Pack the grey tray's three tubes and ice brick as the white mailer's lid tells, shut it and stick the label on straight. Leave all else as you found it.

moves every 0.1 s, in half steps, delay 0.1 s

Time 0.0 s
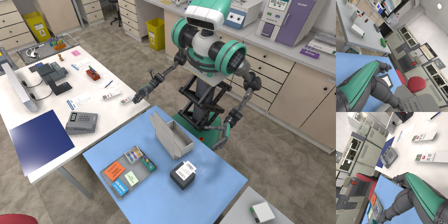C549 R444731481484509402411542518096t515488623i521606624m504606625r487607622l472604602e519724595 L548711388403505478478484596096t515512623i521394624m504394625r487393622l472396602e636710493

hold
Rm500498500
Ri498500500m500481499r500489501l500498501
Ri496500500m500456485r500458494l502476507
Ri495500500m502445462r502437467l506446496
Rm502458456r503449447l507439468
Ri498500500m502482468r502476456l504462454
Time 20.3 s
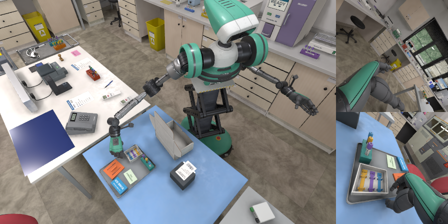C549 R418764394500600499514499401014t515526624i515567626m506544574r490540566l478539560e465704481 L699711435481505402403484518096t515512623i521394624m504394625r487393622l472396602e637710557

R488500520
R489500522
R493500516
Ri499499499
hold
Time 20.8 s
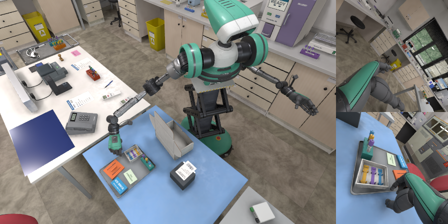C549 R416764398500600498514498401016t515526624i515570625m507544574r490540566l478539560e465704483 L699711435481505402403484518096t515512623i521394624m504394625r487393622l472396602e637710557

Ri499496499
Ri500495499
R497500504
R496500509503502501500i500494499
R490500519504504500500i501494499
R484500532506508499500i501493499
R478500547507510501500
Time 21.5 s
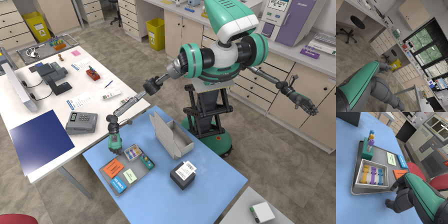C549 R415763401500600501512501401015t515526624i515569625m507544574r490540566l478539560e465704484 L699711435481505402403484518096t515512623i521394624m504394625r487393622l472396602e637710557

R474500556509512500500
R470498565512516500500i500494499
R466498570513518499500
R465498572513518499500
R465500572513516499500
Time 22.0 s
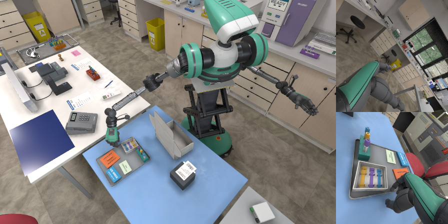C549 R407763417501600510499510400014t515526624i515566625m507544574r490540566l478539560e464702492 L699711435481505402403484519096t515512623i521394624m504394625r487393622l472396602e637710557

R467500571512516500500
R468500566512516500500
R471500559512514500500
R474500551510512501500i500497500
R480500538507510501500
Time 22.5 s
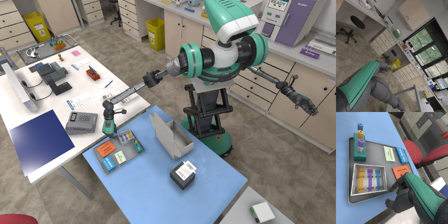C549 R400763433503598519486519403013t515526624i515565625m507544574r490540566l478539560e464699498 L699711435481505402403484518096t515512623i521394624m504394625r487393622l472396602e637710557

R488500527504506500500
R493500513504504500500
R497498504i501497500
R501498497i501498499
hold
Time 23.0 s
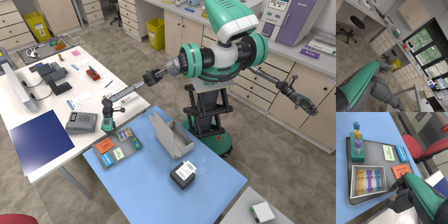C549 R398762436503598521483522404013t515526624i516565626m507544574r490540566l478539560e464699499 L699711435481505402403484519096t515512623i521394624m504394625r487393622l472396602e637710557

hold
Ri499502500
hold
Ri499503501
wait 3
R500480500
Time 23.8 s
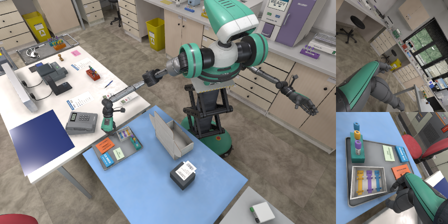C549 R398762436503598521483522404014t515526624i515567626m507544574r490540566l478539560e464699499 L699711435481505402403484518096t515512623i521394624m504394625r487393622l472396602e637710557

R504460500498502497500
R518454495491510489500
R534462488481520478500
R547470481475526471500
R552476478473528464500
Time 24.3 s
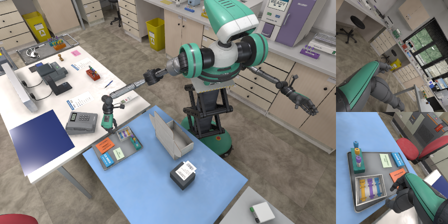C549 R405753433517598510474514404014t515526624i515567626m507544574r490540566l478539560e466700502 L699711435481505402403484518096t515512623i521394624m504394625r487393622l472396602e637710557

R553478480473528464500
R553480480472530465500
R555480479472530465500e544532517
R555480479471530464500
R556482480472528465500
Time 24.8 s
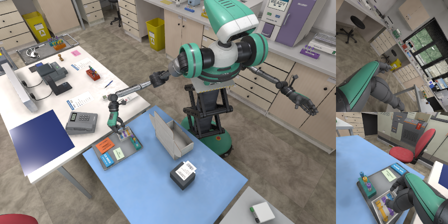C549 R419747427544587479453503412014t515526624i515567626m507544574r490540566l478539560e476708506 L699711435481505402403485518096t515512623i521394624m504394625r487393622l472396602e637710557

R554484481473528464500
R549484482475526468500
R541486484478522473500
R526492490487514484500
hold
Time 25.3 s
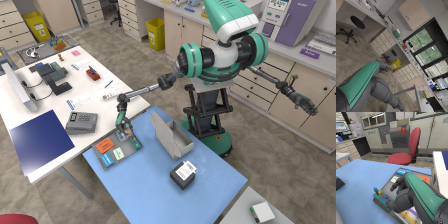C549 R431743422556569454436500423014t515526624i515567626m507544574r490540566l478539560e489716508 L699711435481505402403484518096t515512623i521394624m504394625r487393622l472396602e637710557

hold
hold
hold
hold
R505514497
R508528493
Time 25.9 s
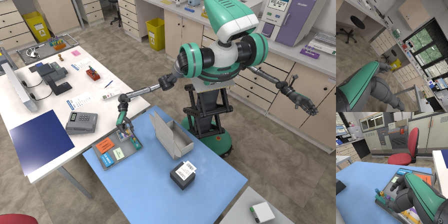C549 R431744422556569453436500423014t515526624i515567626m507544574r490540566l478539560e489716507 L699711435481505402403484518096t515512623i521394624m504394625r487393622l472396602e637710557

R510536490
R509532491
R506522494
hold
hold
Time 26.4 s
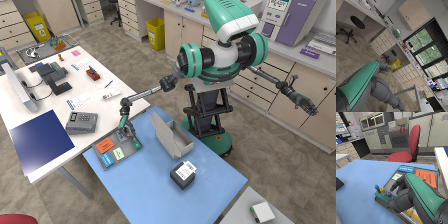C549 R433751420556568453436500423014t515526624i515567626m507544574r490540566l478539560e491718506 L699711435481505402403484519096t515512623i521394624m504394625r487393622l472396602e637710557

hold
Rt500505500i500494500
hold
Rt500505500i501493500
Rt500504500i501493500
Rt500504500i501493500
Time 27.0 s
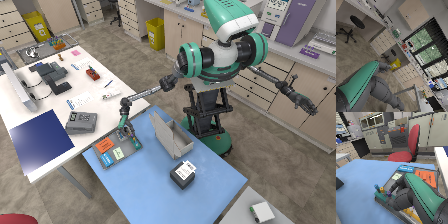C549 R433751420556569453436500423005t515532624i516560626m507544574r490540566l478539560e491718506 L699711435481505402403484518096t515512623i521394624m504394625r487393622l472396602e637710557

Rt500504500i501493500
Rt500504499i500495498
Rt501509497i502491496m500500498r500500498l501500498
Rt501514495i502487494m500500497r500500497
Rm500500497l501500497
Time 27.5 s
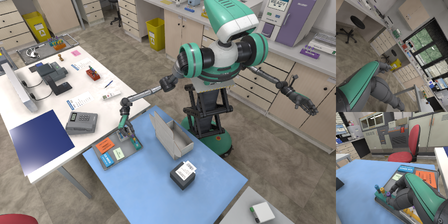C549 R433751420556569453436500423002t515533624i516557626m506544572r490540565l479539558e491718506 L699711435481505402403484518096t515512623i521394624m504394625r487393622l472396602e637710557

Rt501514496i502486495m500500497r500500497
Rm500500497r500500497l501500498
Rm500500497r500500497l500500498
hold
Rt502513496m500500497r500500497l500500498
R500496500
